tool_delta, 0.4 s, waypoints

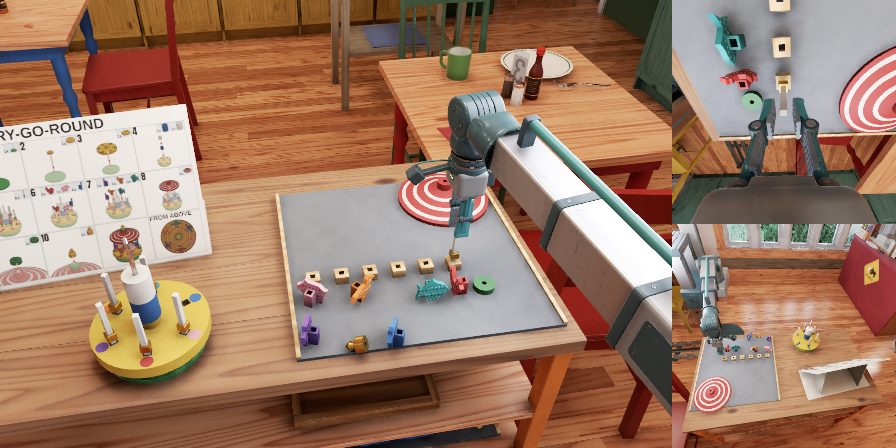R 220 685 840, 0 100 1, -16 -1 99, 21. Base. Camera 1649, -1 63 78, 100 1 0

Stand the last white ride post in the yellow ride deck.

R500499512 B500500500
